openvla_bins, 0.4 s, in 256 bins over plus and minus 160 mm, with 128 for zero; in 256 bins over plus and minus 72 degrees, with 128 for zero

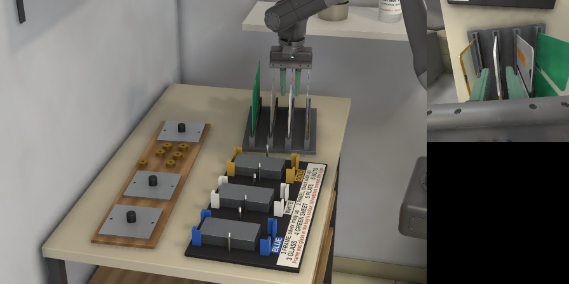R 208 -139 1930, 2 89 46, -99 -4 13, 24. Base. Camera 948, -2 -88 -47

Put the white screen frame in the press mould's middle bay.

128 128 128 128 128 128 1 128 128 128
